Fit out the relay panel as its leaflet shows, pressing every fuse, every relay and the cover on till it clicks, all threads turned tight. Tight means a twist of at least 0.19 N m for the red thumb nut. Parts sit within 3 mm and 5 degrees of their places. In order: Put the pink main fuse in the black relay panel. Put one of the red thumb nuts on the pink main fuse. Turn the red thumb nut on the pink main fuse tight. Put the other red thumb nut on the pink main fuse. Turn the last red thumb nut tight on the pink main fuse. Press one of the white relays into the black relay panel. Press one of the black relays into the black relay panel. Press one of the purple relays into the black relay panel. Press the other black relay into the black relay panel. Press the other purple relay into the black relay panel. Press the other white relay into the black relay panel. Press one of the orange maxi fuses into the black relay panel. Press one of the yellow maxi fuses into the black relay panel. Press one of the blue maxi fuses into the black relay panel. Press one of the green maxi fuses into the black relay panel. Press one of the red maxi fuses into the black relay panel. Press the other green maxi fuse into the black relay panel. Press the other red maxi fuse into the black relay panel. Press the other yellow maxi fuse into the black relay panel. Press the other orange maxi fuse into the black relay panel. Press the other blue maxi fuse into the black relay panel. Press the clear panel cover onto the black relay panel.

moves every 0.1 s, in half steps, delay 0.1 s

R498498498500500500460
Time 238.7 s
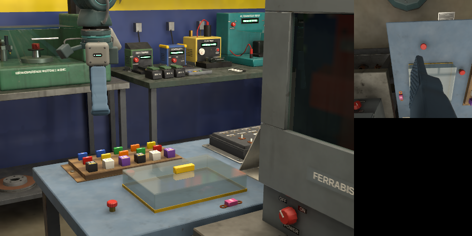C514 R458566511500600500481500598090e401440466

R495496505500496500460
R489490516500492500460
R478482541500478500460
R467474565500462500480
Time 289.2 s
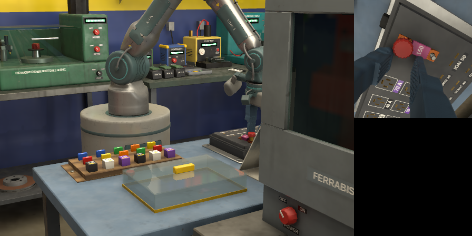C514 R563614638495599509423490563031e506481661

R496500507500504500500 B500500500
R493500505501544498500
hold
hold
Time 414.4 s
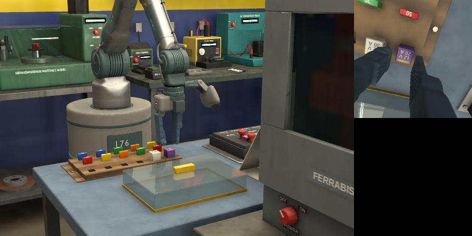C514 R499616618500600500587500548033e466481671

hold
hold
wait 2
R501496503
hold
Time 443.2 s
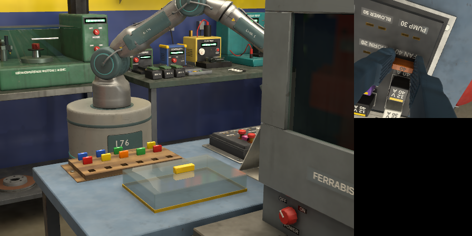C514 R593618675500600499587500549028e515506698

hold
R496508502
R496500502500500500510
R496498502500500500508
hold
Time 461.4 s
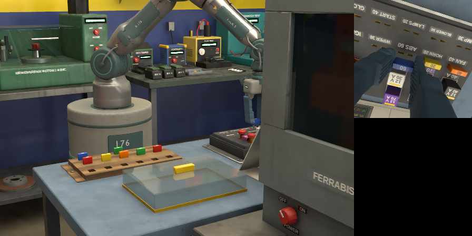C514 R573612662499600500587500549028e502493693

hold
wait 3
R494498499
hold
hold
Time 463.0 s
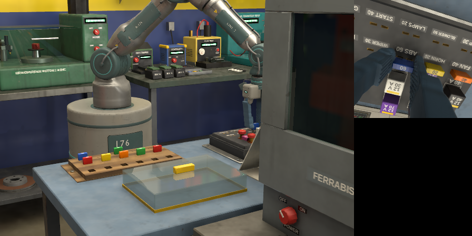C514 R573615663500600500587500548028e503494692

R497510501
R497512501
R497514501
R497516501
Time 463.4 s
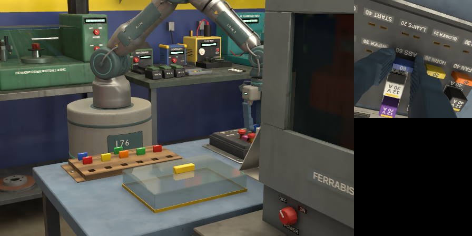C514 R573616663500600500587500548028e503495692

R497520501
R497524501
R497518501
hold
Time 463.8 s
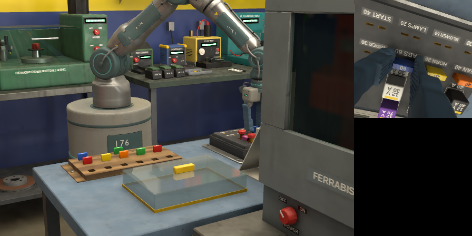C514 R573617663500600500587500548028e504495692

hold
R497508501
R496500502500500500510
R496498502498500499508
hold
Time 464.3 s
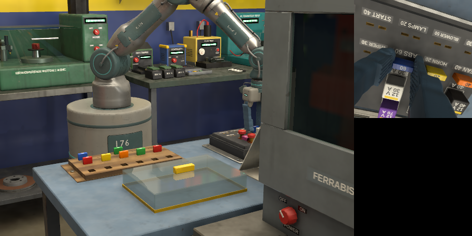C514 R573618663499600500588501548036e504495692

hold
R496494500
R497488501
R499478502
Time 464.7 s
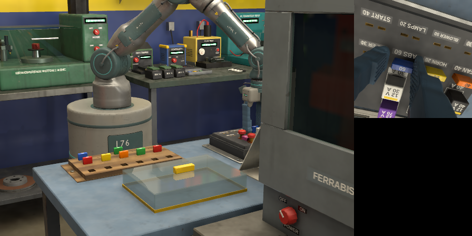C514 R573617663500600499587501548036e503495692

R499454502
R494434499
R466434487
R431452472
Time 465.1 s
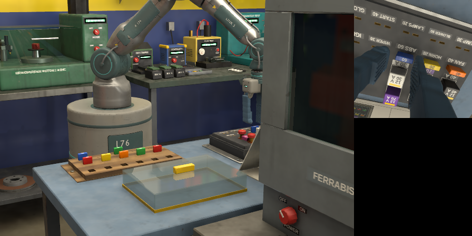C514 R571607662500600499587500549036e498489694

R400474461
R385488455
R379496454
R378500451
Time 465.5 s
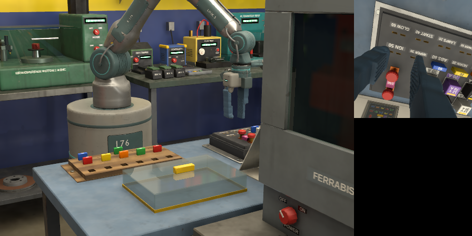C514 R549604653500600499587500549036e485480692

R378500451
R378500451
R378500451
R376500450
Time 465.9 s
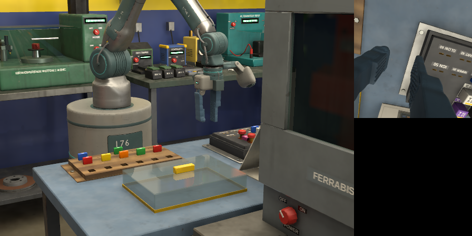C514 R525604644501600500587500549036e472475689

R376500450
R378500451
R378502451
R378502451
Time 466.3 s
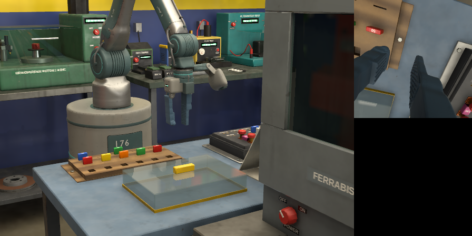C514 R501605634501600500587500549036e461472686

R382512453501500503500
R390524456
R416544466499500502500
R444554477
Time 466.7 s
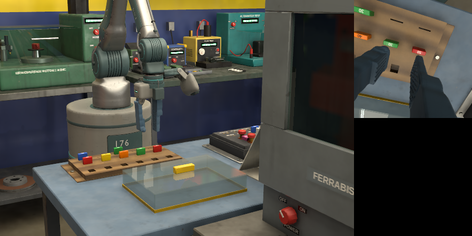C514 R479610625501600500587499549036e453473680

R473548491
R490532497
R499514502
hold
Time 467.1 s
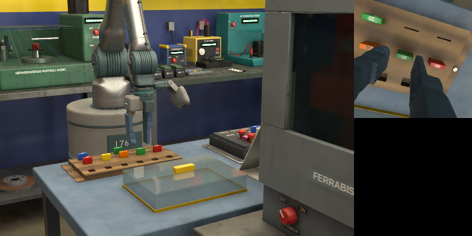C514 R476617624500600500587500549036e454476674

hold
R500498500
hold
hold
R502498501
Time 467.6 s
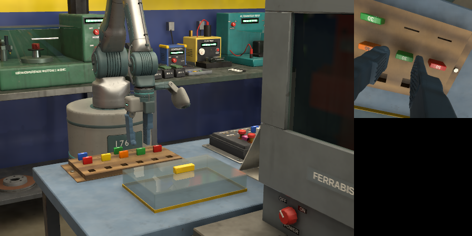C514 R476617623500600500587500549036e454476674

hold
hold
hold
R500504504
R500512504
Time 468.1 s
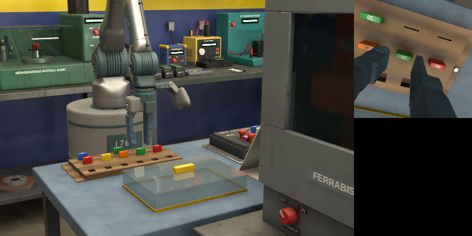C514 R476618623500600500587500549036e454476674

R500526504
R499534502
R498534503
R497522501500500500464
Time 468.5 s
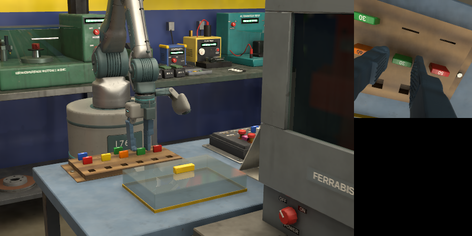C514 R476624624500600500587500549036e456479670

R496510502
hold
hold
R501494503
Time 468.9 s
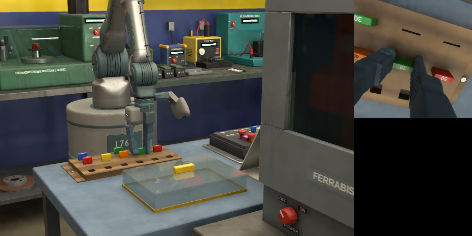C514 R476626624500600500587500549028e457480669

R501472503
R502444501
R509416505
R522406510
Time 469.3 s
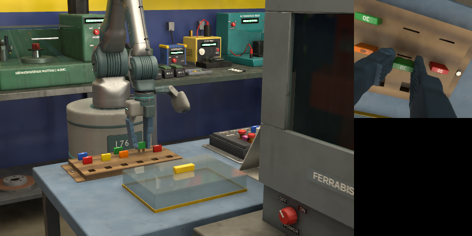C514 R476616624500600500587500549028e454475676

R556412523
R591432534
R619460545
R631484549
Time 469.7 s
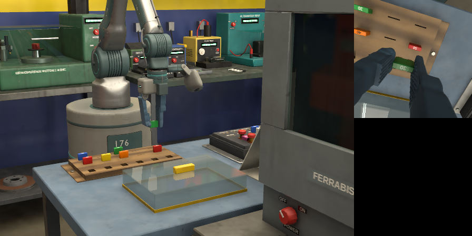C514 R492602630499600499587501548028e457471687

R633498553
R632502552
R633500550
R633500550
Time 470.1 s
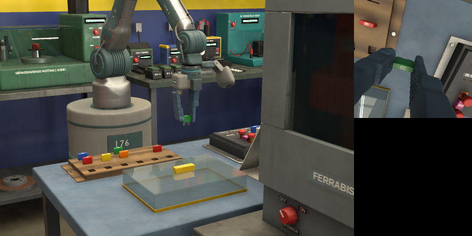C514 R519602640499600499587501548028e469474689

R634500551
R632500552
R630504551
R625510548
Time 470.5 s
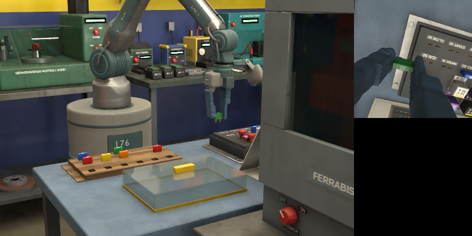C514 R546602650499600500587501548028e483480690

R604528541
R577544530
R541546517
R515536506
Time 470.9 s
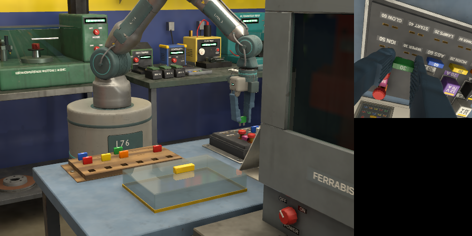C514 R562610656499600500587501549028e495488691

R502518501
hold
hold
hold
hold
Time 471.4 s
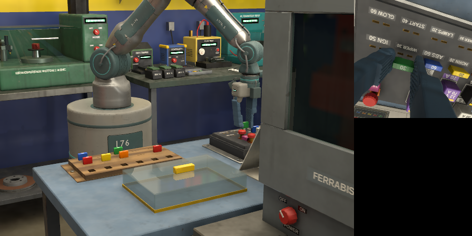C514 R563612656500600500587500549028e496489690

hold
R495496501
hold
hold
R497498501
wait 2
R496498502
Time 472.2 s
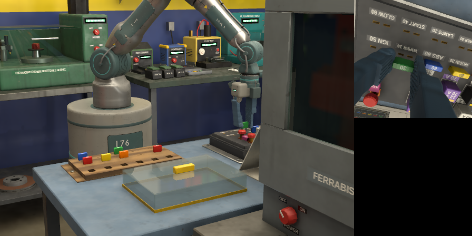C514 R563612656500600500587500549028e496489690

R496502502
R496504502
R496508502
R497508501
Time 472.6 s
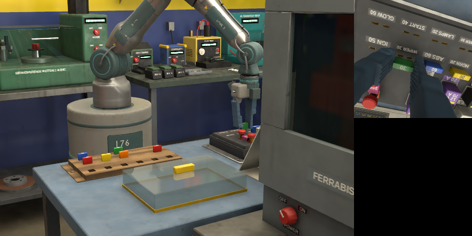C514 R562613657500600500587500549028e496489690

R497510501
R497508501
R496510502
R497510501
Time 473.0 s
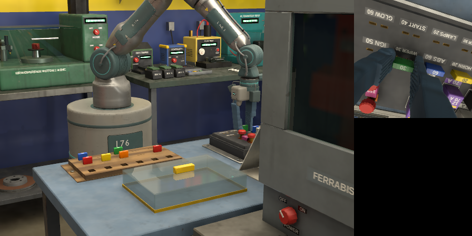C514 R563615657500600500587500549028e497490689

R497514501
R497516501
R497516501
R497520501
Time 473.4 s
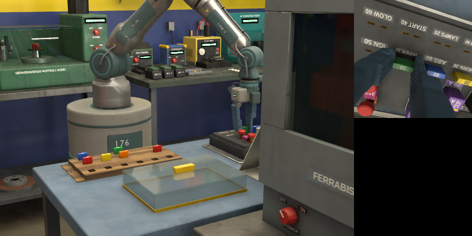C514 R563617657500600500587501549028e498491689

R497522501
R496518502
hold
hold
R496508502
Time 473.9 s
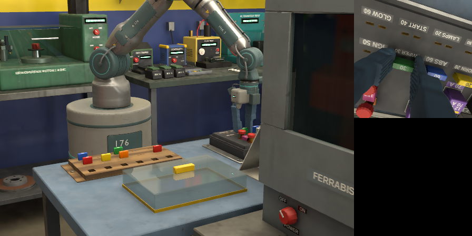C514 R563618657500600499587500549028e499492689

R496500502500500500510
R496498502500500500508
hold
hold
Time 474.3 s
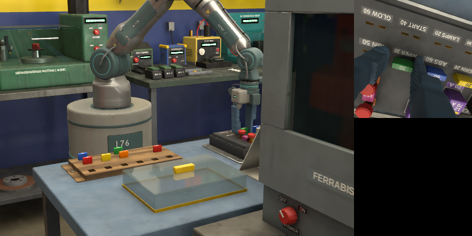C514 R563618657500600500587501549036e498491689

hold
R497490501
R499480502
R499454502
R493434501
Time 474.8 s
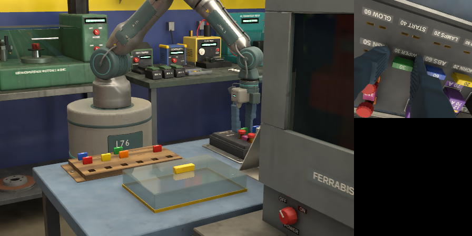C514 R563615657500600500587500549036e497489690

R465434489
R431450477
R400474466
R384488461
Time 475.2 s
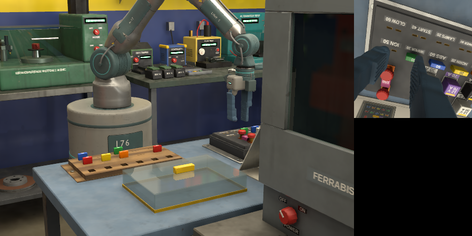C514 R554604654500600499587500549036e486481691

R376500459
R374500458
R374502458
R374500458
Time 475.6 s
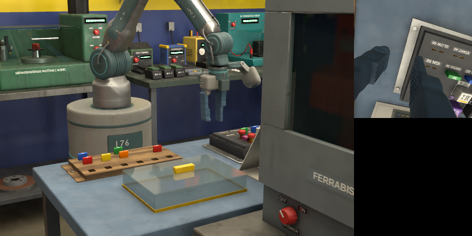C514 R529604645500600500587500549036e473475689

R374500458
R375502457
R379512459
R387522461
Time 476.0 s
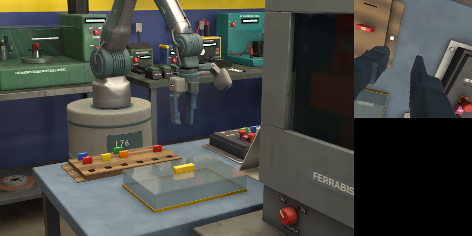C514 R505605637501600500587499549036e461472687

R415542472
R445556483
R476552493499500502500
R492534498
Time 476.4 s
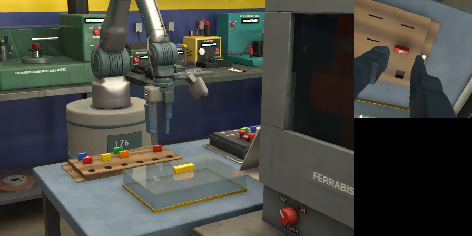C514 R489614631500600500587500549036e460475679

R497514501
hold
R499498502
hold
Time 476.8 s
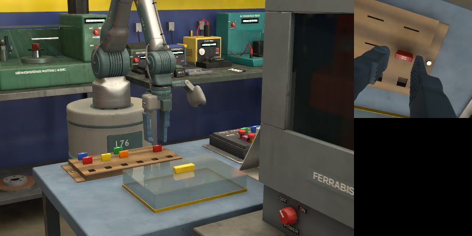C514 R489617631500600500587500549036e460475678

hold
hold
hold
R501498503
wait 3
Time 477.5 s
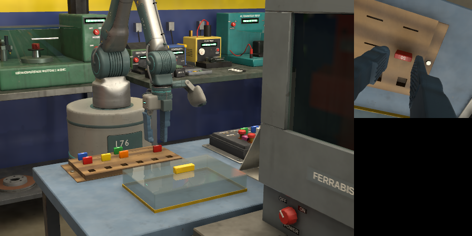C514 R489618631500600500587500549036e461475678

R499504502
R498512503
R496526502
R496534502
R497532501
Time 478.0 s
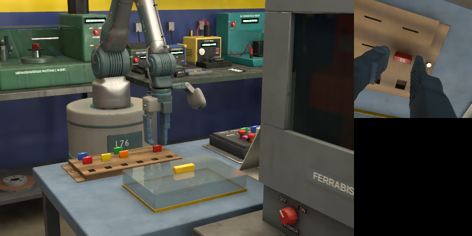C514 R489621631500600500587500549036e462478675

R497522501500500500464
R497510501
hold
hold
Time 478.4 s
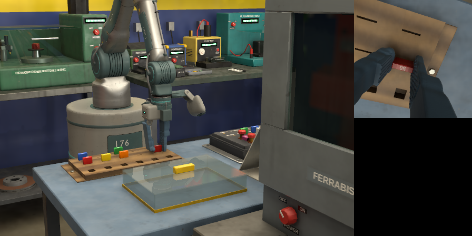C514 R489626631500600500587500549028e464479673

R499494502
R499472502
R501446503
R504422505
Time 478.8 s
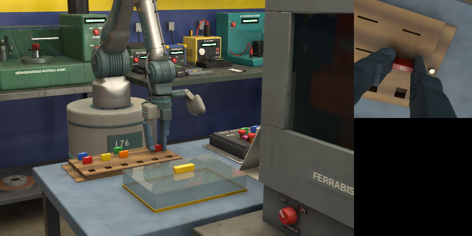C514 R489622631500600500587500549028e462477676

R513412505
R541414512
R572426523
R602454531
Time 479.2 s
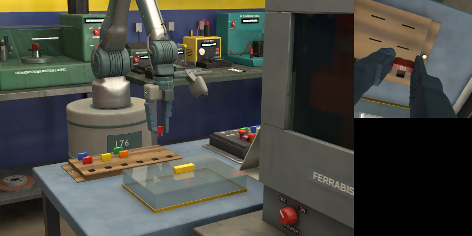C514 R494606633500600499587500549028e459471687

R617482537
R623500538
R623500538
R622500537
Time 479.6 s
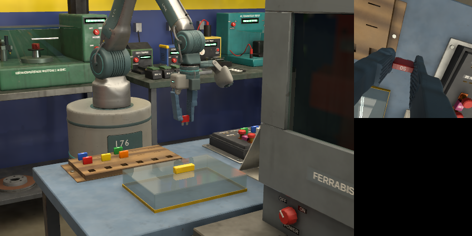C514 R517602640499600499587501549028e470474689

R622500537
R620504536
R614512535
R585532528
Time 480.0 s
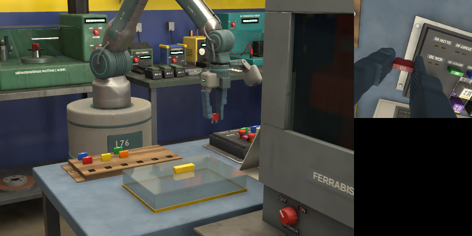C514 R542602647499600500587501549028e483480689

R555548517
R526546508
R510530503
R499514502
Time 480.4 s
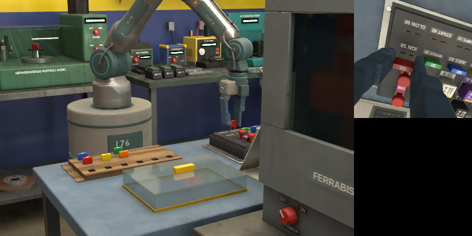C514 R553611650499600500587501549028e490486688

R496504502
hold
hold
hold
R497498501
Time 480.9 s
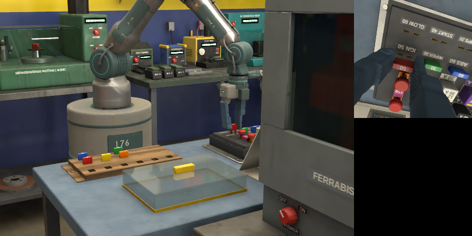C514 R552612650500600500587500549028e491486688

R496502502
R495506504
R495508504
R496508502
R497510501
